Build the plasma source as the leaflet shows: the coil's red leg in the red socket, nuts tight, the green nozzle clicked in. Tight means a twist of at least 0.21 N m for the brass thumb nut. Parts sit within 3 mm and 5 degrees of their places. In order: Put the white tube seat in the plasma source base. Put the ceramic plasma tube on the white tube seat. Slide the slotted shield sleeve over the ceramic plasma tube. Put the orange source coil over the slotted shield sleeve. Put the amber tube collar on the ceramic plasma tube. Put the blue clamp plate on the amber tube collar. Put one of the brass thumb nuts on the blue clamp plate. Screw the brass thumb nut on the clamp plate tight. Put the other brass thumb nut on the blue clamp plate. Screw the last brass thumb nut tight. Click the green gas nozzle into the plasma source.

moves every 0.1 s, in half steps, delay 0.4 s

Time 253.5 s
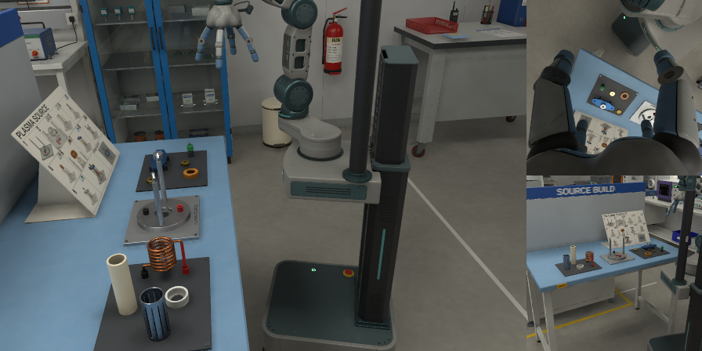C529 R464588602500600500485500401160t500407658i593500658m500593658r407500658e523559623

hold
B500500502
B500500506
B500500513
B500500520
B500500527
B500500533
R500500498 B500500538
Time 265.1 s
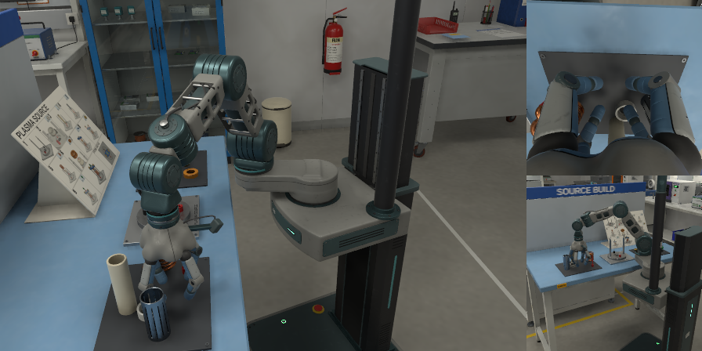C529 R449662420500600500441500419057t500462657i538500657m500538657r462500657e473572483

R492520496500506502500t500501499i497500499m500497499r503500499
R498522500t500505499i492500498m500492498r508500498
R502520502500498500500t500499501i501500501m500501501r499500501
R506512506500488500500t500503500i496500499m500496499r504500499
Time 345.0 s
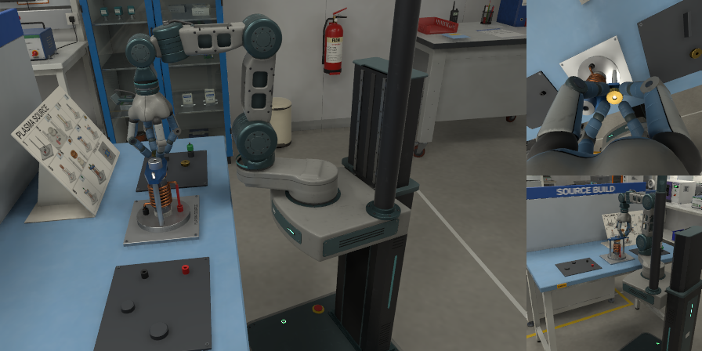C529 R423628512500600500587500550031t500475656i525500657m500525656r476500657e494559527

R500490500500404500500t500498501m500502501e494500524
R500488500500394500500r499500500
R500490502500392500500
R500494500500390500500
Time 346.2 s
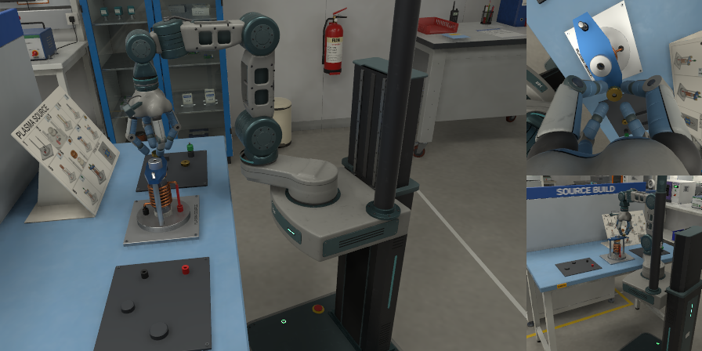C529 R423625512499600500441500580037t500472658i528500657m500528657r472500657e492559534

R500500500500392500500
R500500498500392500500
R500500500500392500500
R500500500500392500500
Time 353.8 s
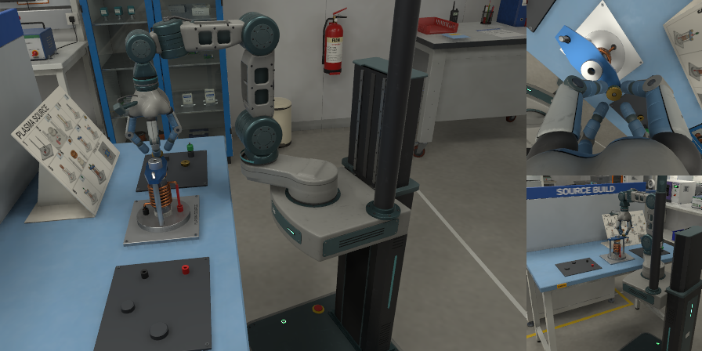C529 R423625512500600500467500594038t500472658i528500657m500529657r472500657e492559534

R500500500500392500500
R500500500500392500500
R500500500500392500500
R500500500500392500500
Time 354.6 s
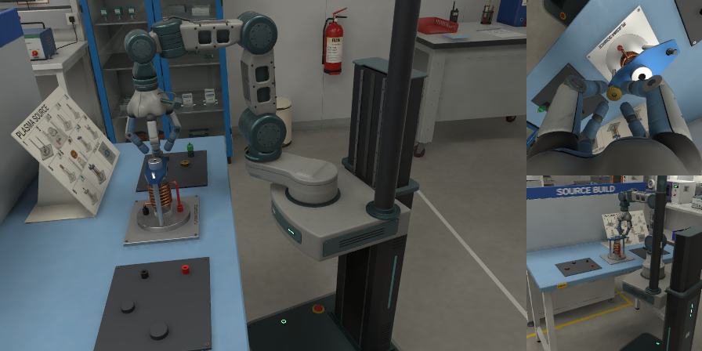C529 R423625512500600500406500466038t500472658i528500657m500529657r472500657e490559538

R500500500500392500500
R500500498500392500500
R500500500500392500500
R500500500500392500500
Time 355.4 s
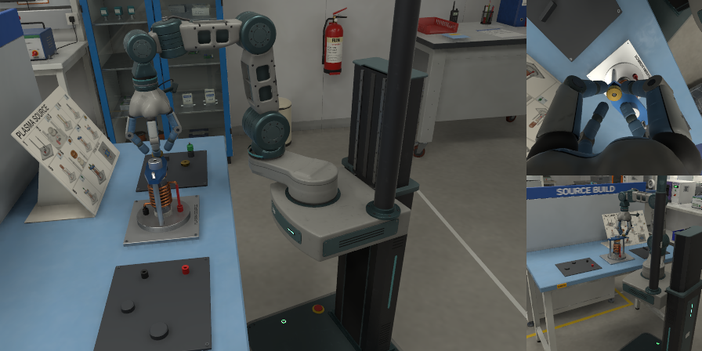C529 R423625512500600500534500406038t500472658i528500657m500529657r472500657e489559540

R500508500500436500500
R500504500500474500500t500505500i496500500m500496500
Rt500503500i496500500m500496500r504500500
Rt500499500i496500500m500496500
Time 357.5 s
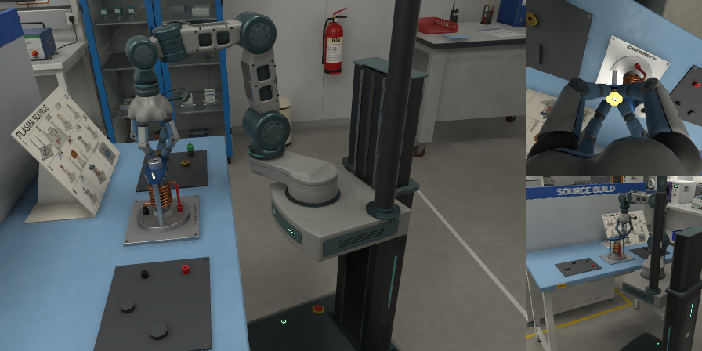C529 R423629512500600500465500406024t500479656i521500656m500522656r479500656e490559540

R500498500500608500500
R500498500498608500500e500500498
R500498500498608500500
R500498500500608500500
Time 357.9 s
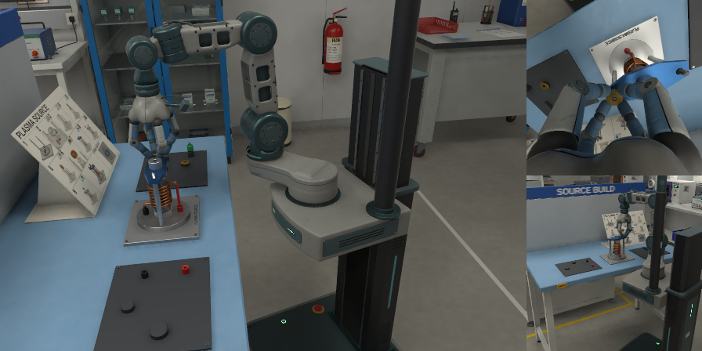C529 R423629512500600500409500458023t500479656i521500656m500522656r479500656e490559539

R500500500500610500500
R500498500500610500500
R500498500500608500500
R500500500500608500500e502500494
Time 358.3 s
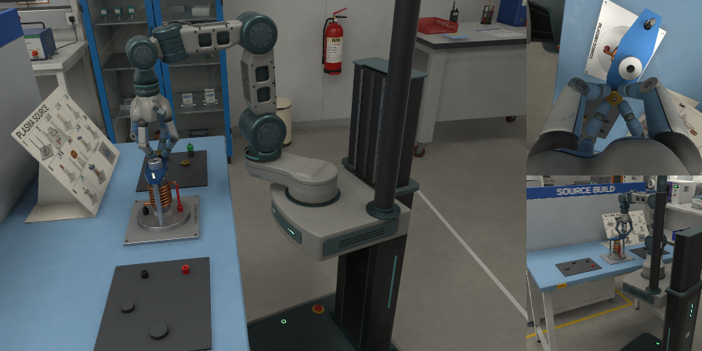C529 R423629512500600500406500535024t500479656i521500656m500522656r479500656e490559538

R500498500500608502500i483499492r519499490
R500498500500608500500
R500498500500608500500
R500498500500608500500
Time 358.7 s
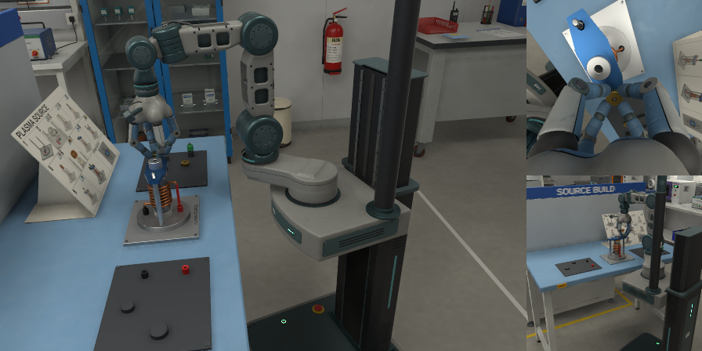C529 R423629512500600500459500591023t500479656i521500656m500522656r479500656e491559535

R500498500500608500500
R500500500502608500500e504500488
R500498500502586500500t500506497i491499496m500492496r510499495
R500496500500544500500t500499500i501500500m500500501r501500500
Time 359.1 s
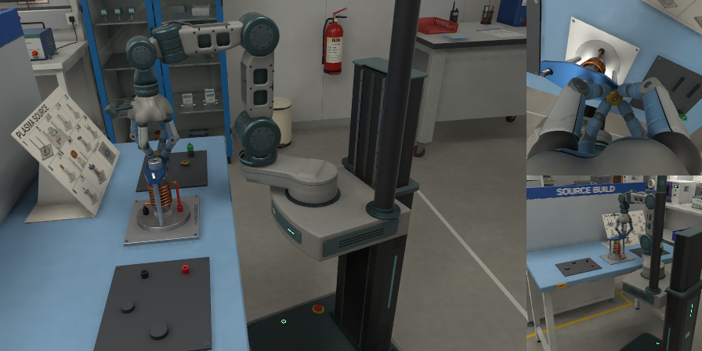C529 R423629512500600500535500594024t500479656i521500656m500522656r479500656e492559533

Rt500498500i502500500m500502500r498500500
Rt500496500i504500500m500504500r496500500
Rm500503499
Ri502500500
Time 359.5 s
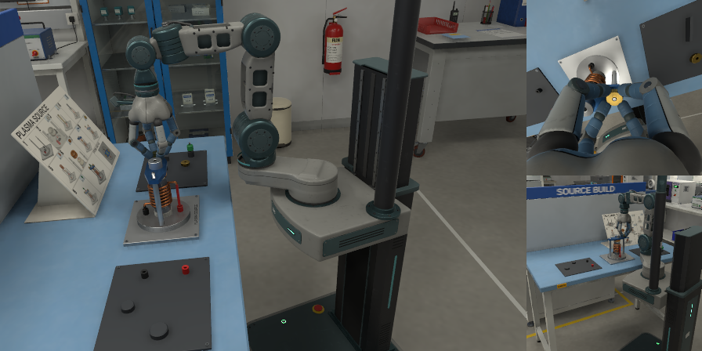C529 R423629512500600500586500551024t500479656i522500656m500522656r478500657e493559530

Rt500498500i502500500m500501500r498500500
R500498500500492500500t500498501i502500501m500501501r498500501
R500494500500456500500t500498501m500502502r498500501
R500488500500416500500t500498501m500502501
R500486502500396500500i501500500r499500500
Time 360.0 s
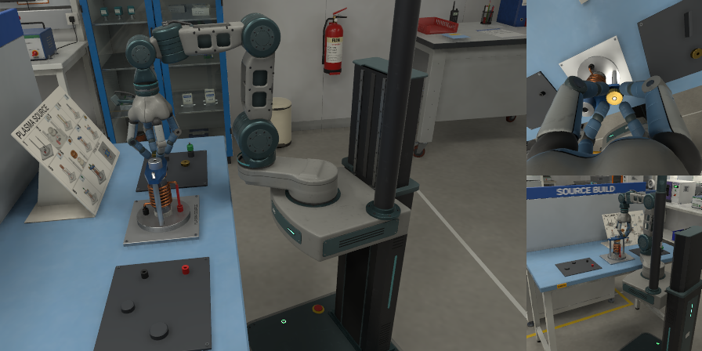C529 R423628512500600500587500550032t500475656i526500656m500526656r475500657e493559530

R500486502500392500500i501500500r499500500
R502492500500392500500
R500496500500392500500e494500520
R500498500500392500500
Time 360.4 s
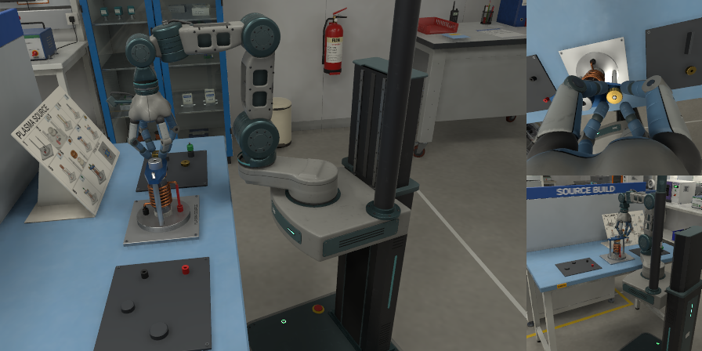C529 R423627512500600500567500574036t500472657i528500657m500528657r473500658e492559531

R500500500500392500500
R500500500500392500500
R500500500500392500500
R500500502500392500500
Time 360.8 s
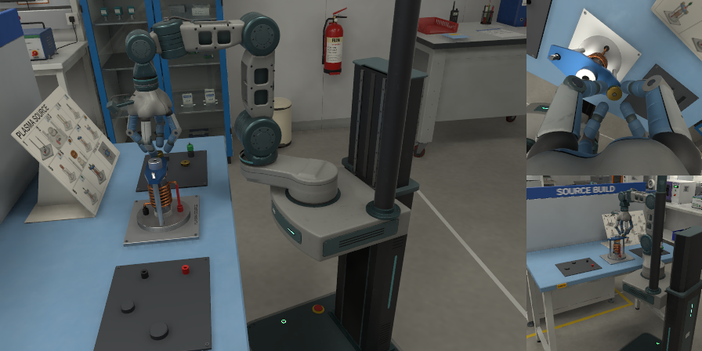C529 R423625512500600500495500600038t500472658i528500657m500528657r472500658e492559534

R500500500500392500500
R500500498500392498500
R500500500500392498500
R498500500500392500500
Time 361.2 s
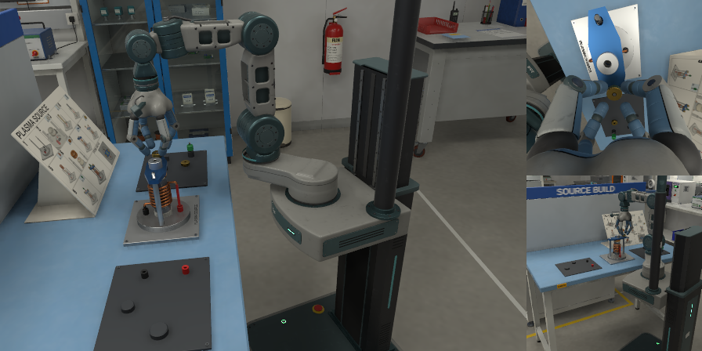C529 R423625512500600500426500567038t500472658i528500657m500528657r472500658e491559537

R500500500500392500500
R500500500500392500500
R500500500500392500500
R500500500500392500500
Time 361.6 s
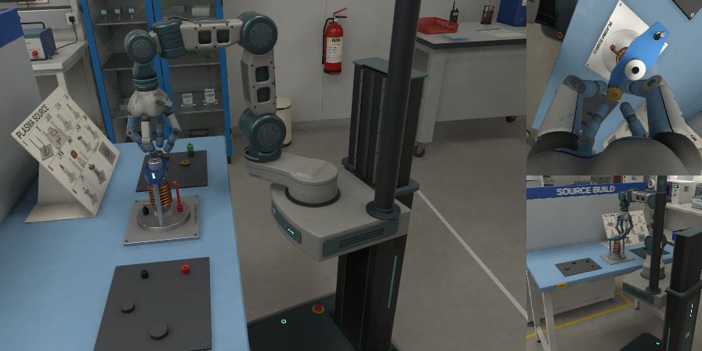C529 R423625512500600500400500495038t500472658i528500657m500528657r472500658e490559538

R500500500500392500500
R500500500500392500500
R500500500500392500500
R500500498500392500500
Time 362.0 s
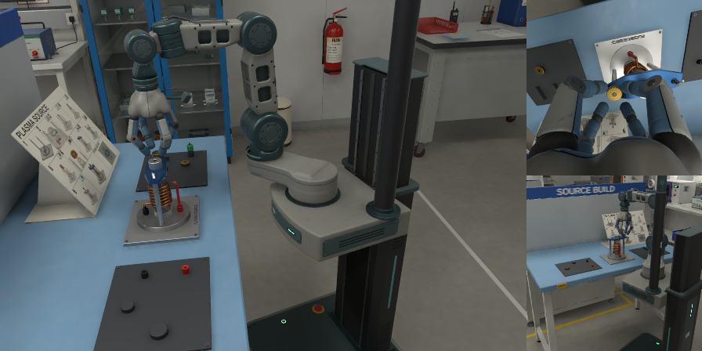C529 R423625512500600500433500426038t500472658i528500657m500528657r472500658e490559539

R500500500500392500500
R500506500500392500500
R500512500500392502500
R500516500500392502500
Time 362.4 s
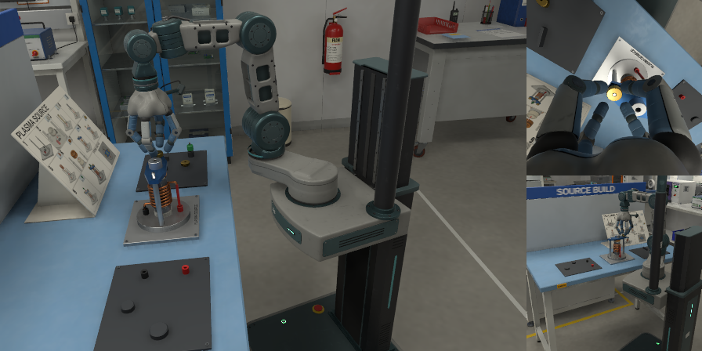C529 R423625512500600500506500400038t500472658i528500657m500528657r472500658e489559540

R500514500500400500500t500505500i495500500m500495500r505500500
R500510500500436500500
R500506500500474500500t500505500r505500500
Rt500502500r502500500
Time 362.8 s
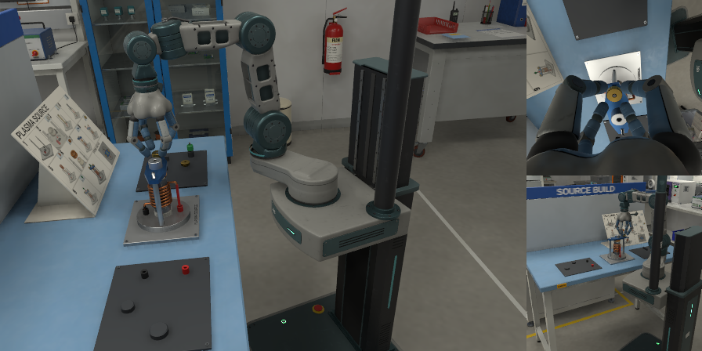C529 R423627512500600500575500434038t500472658i528500657m500528657r472500658e489559541

Rt500504498i494500497m500494497r507500497
Rt500508496i489500495m500489495r512500494
Rt500507497i490500496m500490496r510500495
Rt500507497i489500495m500489495r512500495
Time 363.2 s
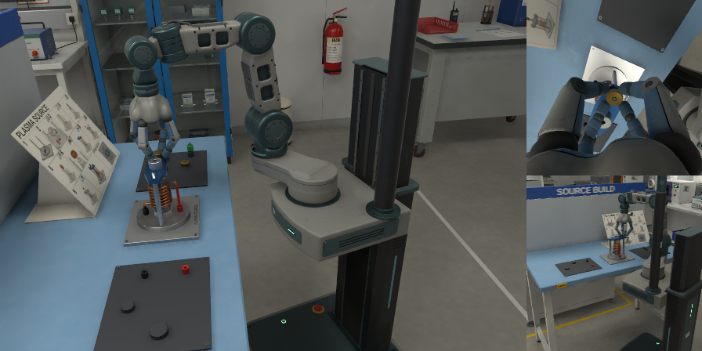C529 R423629512500600500597500476029t500476658i524500657m500524657r476500658e489559541

Rt500508497i488500495m500488495r513500495
R500498500
R500496500
hold
Rt500507497i489500495m500489495r511500494
hold
Rt500506497i491500496m500490496r510500495
hold
R500496500500524500500t500509496i485500493m500485493r516500493e498502506
R500498500500564500500t500512494i481500490m500481490r519500490
R500498500500594502500t500513493i479500489m500479489r521500489
R500498500500604500500t500515492i477500487m500477487r524500486
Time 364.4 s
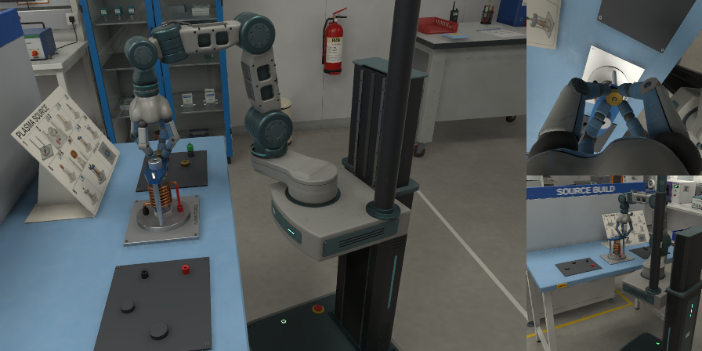C529 R423629512500600500597500476024t500479657i522500656m500522657r478500657e489559541

R500496500500604500500t500517491i474500485m500474485r527500484
R500496500500604500500t500518491i473500484m500472484r528500483
R500496500500606500500i472500484m500472483
R500496500500606500500
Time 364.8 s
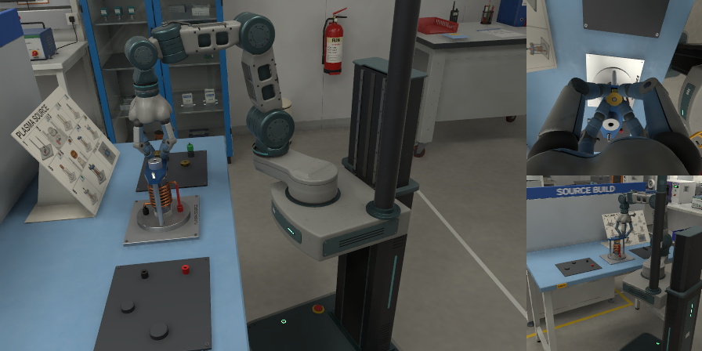C529 R423629512500600500581500441023t500479656i521500656m500522656r479500657e489560541

R500496500500606500500
R500496500500606500500e500500502
R500496500500604500500
R502496500500604500500
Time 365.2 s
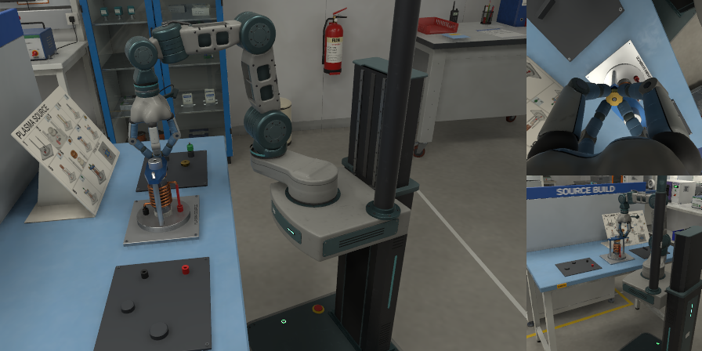C529 R423629512500600500517500402023t500479656i521500656m500521656r479500656e489559541

R500496500500606500500
R500496500500606500500
R500496500500606500500
R500496500500604500500
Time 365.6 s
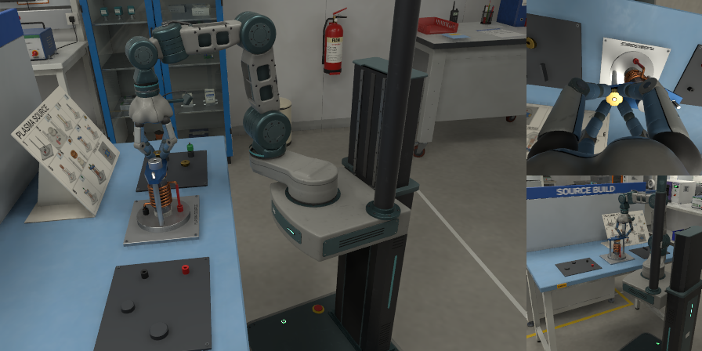C529 R423629512500600500444500417023t500479656i521500656m500521656r479500656e489559540

R500496500500604500500
R500496500500606500500t500517491i473500484m500473484
R500496500500606500500e502500498
R500496500500606500500
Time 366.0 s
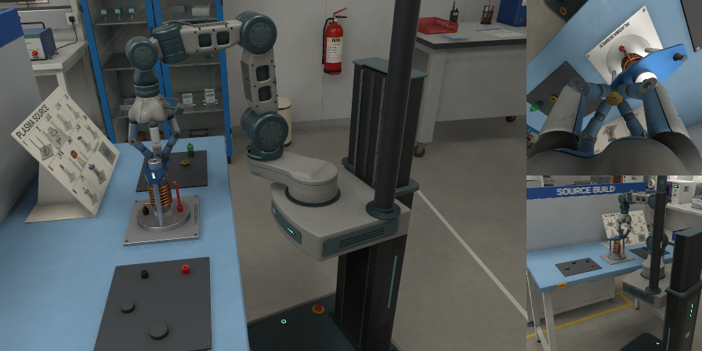C529 R423629512500600500402500479023t500479656i521500656m500521656r479500657e490559539

R500496500500604500500
R500496500500604500500
R500496500500606500500
R500496500500606500500
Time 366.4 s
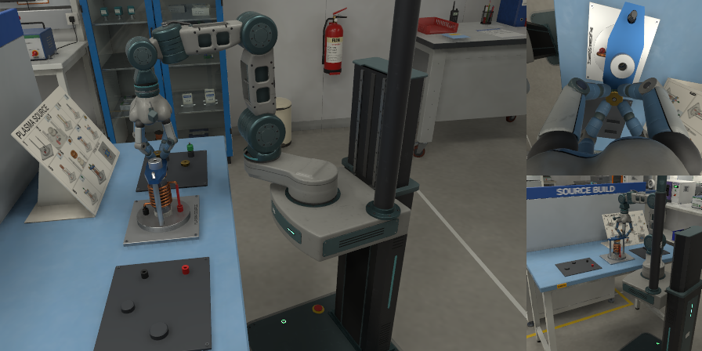C529 R423629512500600500415500552023t500479656i521500656m500521656r479500657e490559537

R500496500500598500500e504500494
R500496500500586500500
R500496500500570500500t500515492i476500486m500476486r524500486
R500496500500558500500t500512494i480500489m500480489r521500489
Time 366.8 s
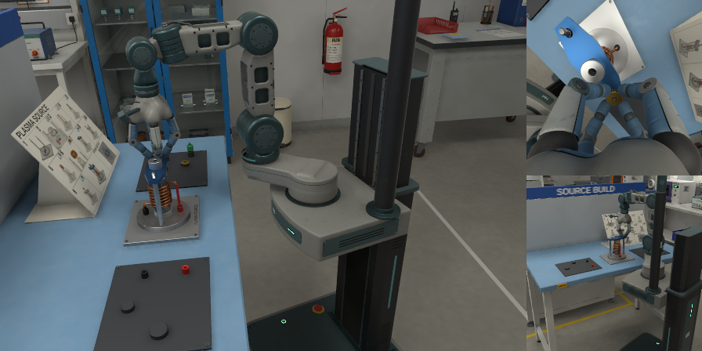C529 R423629512500600500475500597023t500479656i521500656m500521656r479500657e491559535

R500496500500546500500t500514493i477500487m500477487r524500487
R500496500500534500500t500516492i474500485m500474485r527500485
R500496500502522500500t500517491i473500484m500473484r528500483
R500496500500512500500
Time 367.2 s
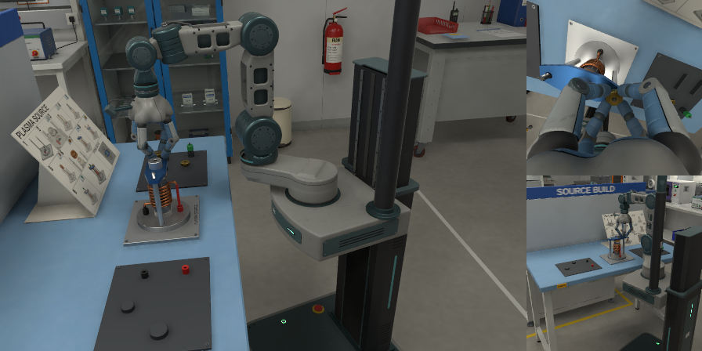C529 R423629512500600500536500593023t500479656i521500656m500521656r479500657e491559534

hold
hold
hold
hold
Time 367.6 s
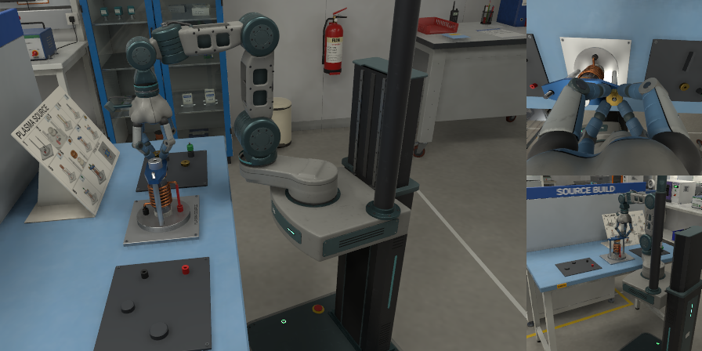C529 R423629512500600500558500581023t500479656i521500656m500521656r479500657e492559532

hold
R500494500
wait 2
Rt500508496i486500493m500486493r515500493
Rt500499500i501500500m500499500r501500500
Rt500498500i502500500m500502500r498500500
Rt500496500i504500500m500504500r496500500
Rr497500499
hold
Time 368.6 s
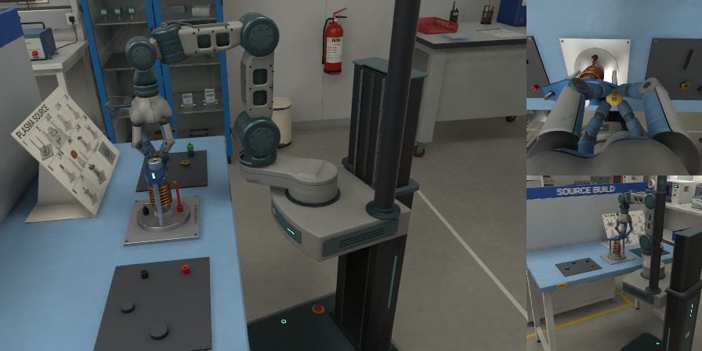C529 R423629512500600500559500581024t500479656i521500656m500522656r479500657e492559532

Rt500498500i502500500m500502500r498500500
Rt500498501i502500501r498500501
R500490500t500498501i503500501m500502501r498500501
R500472500t500498501
R500456504t500498500i503500500m500503500r498500500
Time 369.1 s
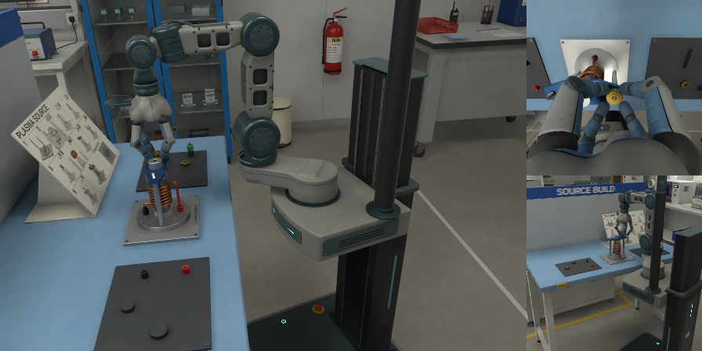C529 R423628512500600500560500580033t500474656i525500657m500526657r474500657e492559532

R502448514502498500500i502500500m500502500r498500500
R500460528502482500500
R501482538500454500500
R501508548500434500500
R503528558500426500500e509500536
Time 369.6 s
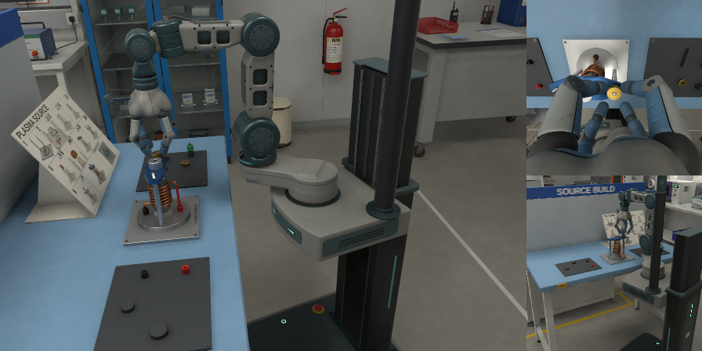C529 R423623512500600500560500580037t500472657i528500657m500528657r472500658e492559532

R503540564500424500500
R503544568500424500500
R503544566500424500500
R503546566500424500500
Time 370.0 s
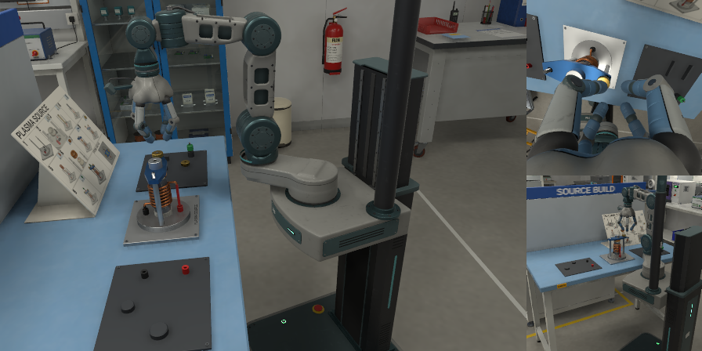C529 R423619520500600500535500594039t500471657i529500657m500529657r471500658e494559535

R503546568500424500500
R501546568500424500500
R501546568500424502500
R503546568500424502500
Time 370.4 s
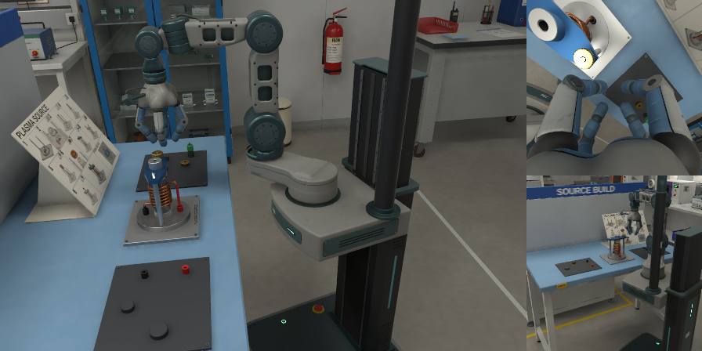C529 R424628533500600500481500598039t500471657i529500657m500529657r471500658e495559542

R503546570500428500500
R503548572502432500500
R501554574502434502500
R503556578500432502500
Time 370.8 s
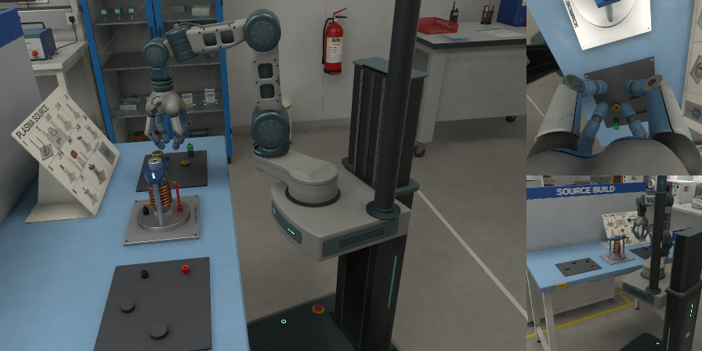C529 R424638547500600500432500573039t500471657i529500657m500529657r471500658e495559547

R503556572500428500500
R503550562502426500500
R503542544502434502500e486512528
R500532526502448502500e492512522
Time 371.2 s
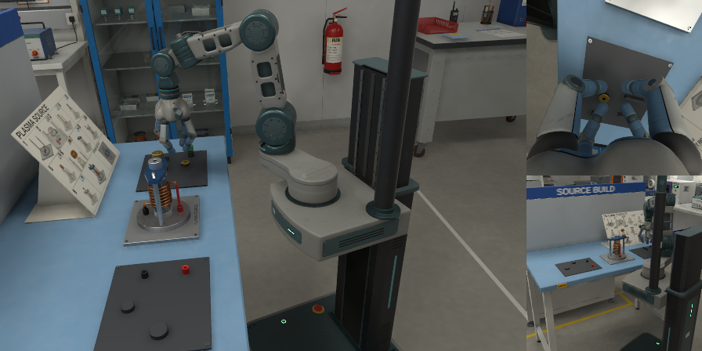C529 R425648563500600500405500531039t500471657i529500657m500529657r471500658e493560553

R500522514500466500500e494508512
hold
hold
hold
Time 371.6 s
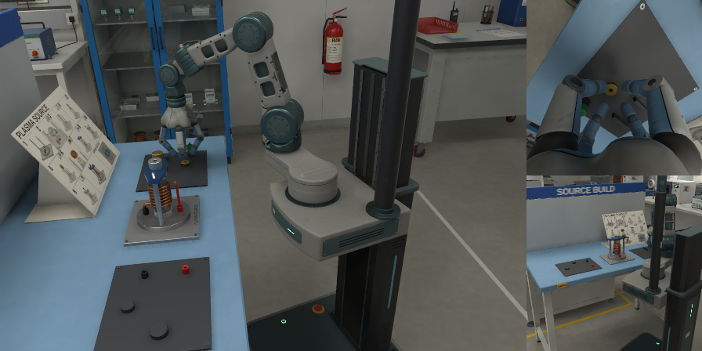C529 R426659576500600500402500480039t500471657i529500657m500529657r471500658e488562559

hold
hold
hold
R500502500
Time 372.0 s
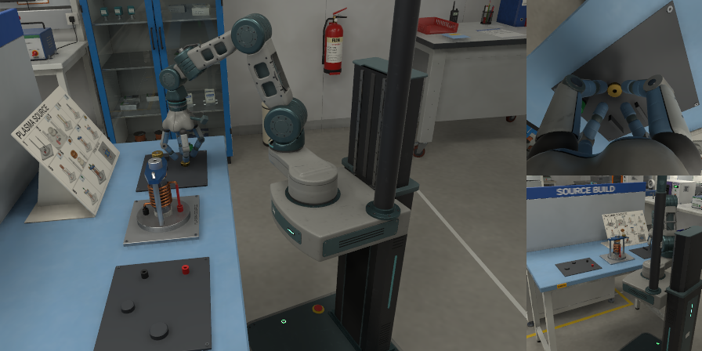C529 R426662577500600500406500466039t500471657i529500657m500529657r471500658e487563561

R500504500
hold
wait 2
R502512498
R502524498
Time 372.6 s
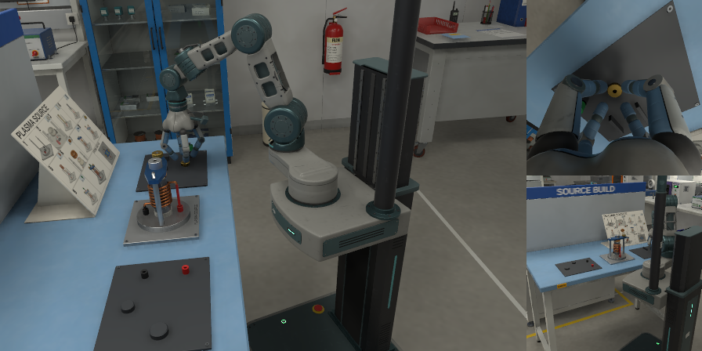C529 R426662577500600500406500466039t500471657i529500657m500529657r471500658e487563561

R500530498
R500524498
R500514500
R500504500
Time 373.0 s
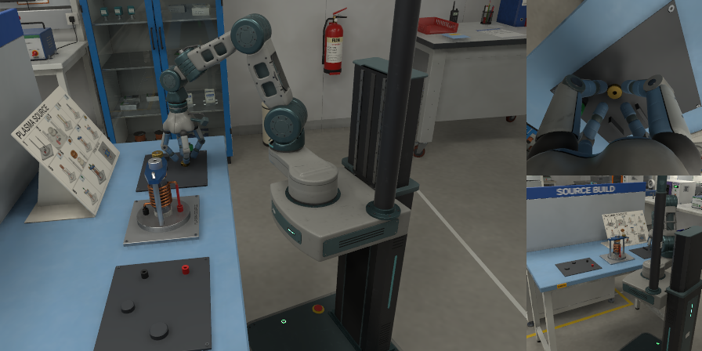C529 R426664577500600500406500466039t500471657i529500657m500529657r471500658e487564561

hold
Rt500504500i495500500m500496500r505500500
hold
Rt500504500m500495500r505500500
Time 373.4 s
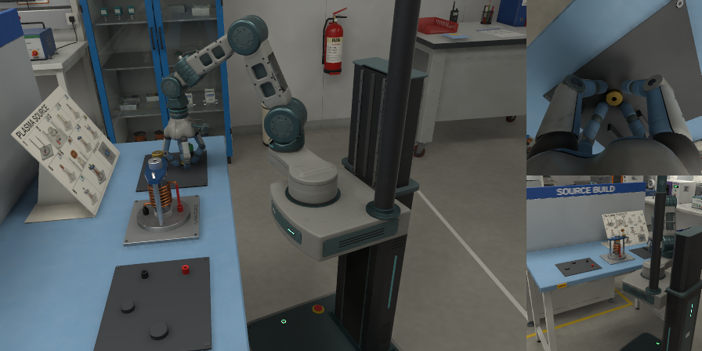C529 R426668577500600500406500466039t500471657i529500657m500529657r471500658e485564561

Rt500504500i495500500m500495500r506500500
Rt500504500i495500500m500495500r505500500
Rt500504500i495500500m500495500r506500500
Rt500499500i499500500m500499500r502500499
Rt500503498i494500497m500494497r508500496
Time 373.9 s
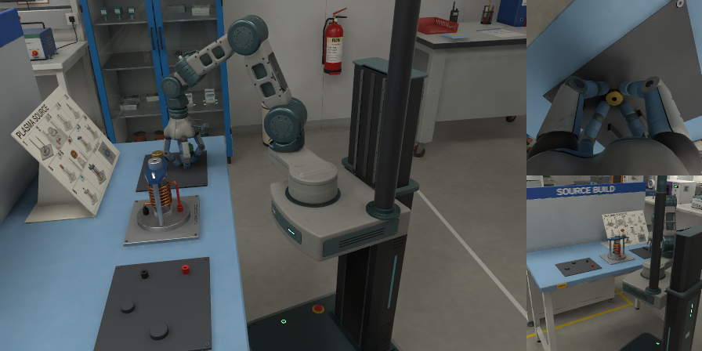C529 R426668577500600500406500466032t500475657i525500657m500526657r475500658e485564561

Rt500507496i488500494m500488494r513500493
Rt500510496i484500492m500484492r517500492
Rm500485493
hold
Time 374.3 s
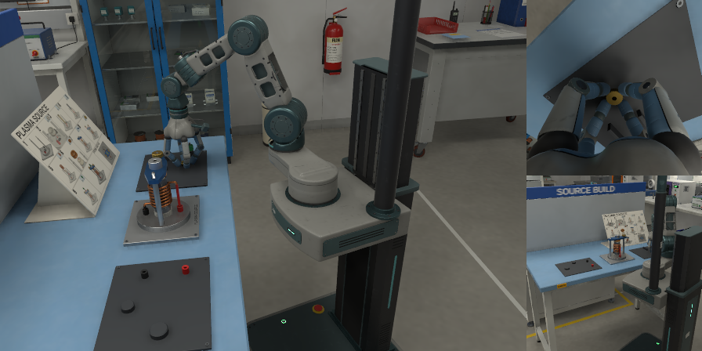C529 R426668577500600500406500466027t500477658i523500658m500523658r478500658e485564561

R500500500
hold
hold
R500482496
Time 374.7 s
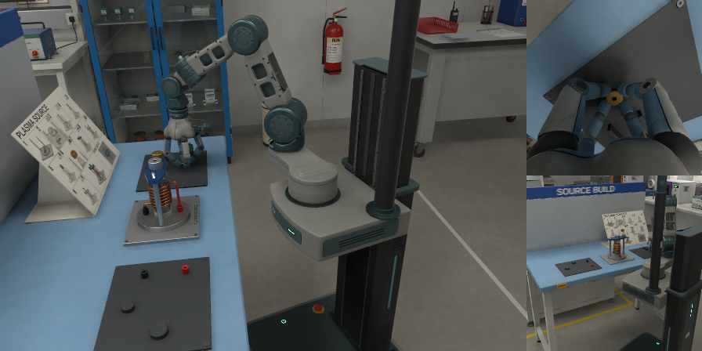C529 R426668577500600500406500466024t500479657i522500657m500522657r479500658e485564561

R500462490500496500500
R501444468500480502500
R501436446500464500500
R501432428500452500500
R501432420500448500500
R503434418500448498500
